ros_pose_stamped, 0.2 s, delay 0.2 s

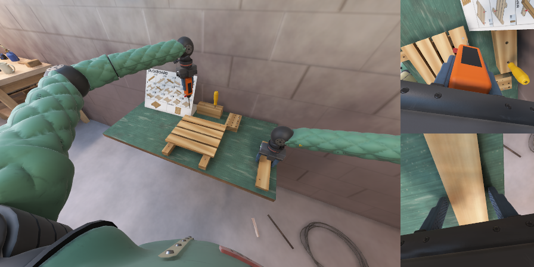R 599 -260 16, 0 0 -100, -23 -97 0, 73. L 884 228 264, 0 -1 -100, 73 -68 1, 42. Base. Head 11 45. Camera 144 14 649, 68 13 -72, 18 -98 0
right_pose: {position: {x: 0.5988, y: -0.2602, z: 0.0159}, orientation: {x: -0.993, y: 0.114, z: 0.000, w: 0.002}}
right_gripper: {position: 0.0731}
left_pose: {position: {x: 0.8835, y: 0.2278, z: 0.2639}, orientation: {x: 0.916, y: 0.401, z: 0.000, w: 0.004}}
left_gripper: {position: 0.0418}
base: {forward: 0.0000, left: 0.0000, turn_left: 0.000}
head: {pan: 0.184, tilt: 0.790}

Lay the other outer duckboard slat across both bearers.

right_pose: {position: {x: 0.5988, y: -0.2606, z: 0.0160}, orientation: {x: -0.993, y: 0.119, z: 0.000, w: -0.001}}
right_gripper: {position: 0.0176}
left_pose: {position: {x: 0.8836, y: 0.2278, z: 0.2648}, orientation: {x: 0.916, y: 0.401, z: 0.000, w: 0.005}}
left_gripper: {position: 0.0318}
head: {pan: 0.183, tilt: 0.790}
